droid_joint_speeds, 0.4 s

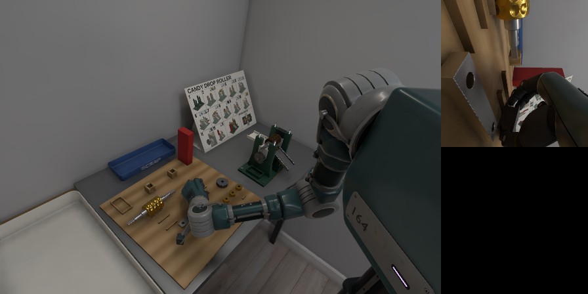R joints -18 13 2 96 -56 -85 46, 267 -447 32, -49 -62 -61, 65 -73 22, 37, tips 15 21 125, 24 72 125, 7 73 125, -10 40 66, -21 39 60. Torso joints 845. Base. Camera 351 146 703, -18 -78 -60, -98 14 11

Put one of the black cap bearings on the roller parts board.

[-0.07, 0.00, 0.05, 0.21, 0.01, -0.03, -0.03, 0.64, 0.000, -0.004, 0.000, 0.000, -0.015, 0.000, 0.000, 0.010, 0.000, 0.000, 0.000, 0.000, 0.000, 0.000, 0.000, 0.000, 0.000, 0.000, 0.000]
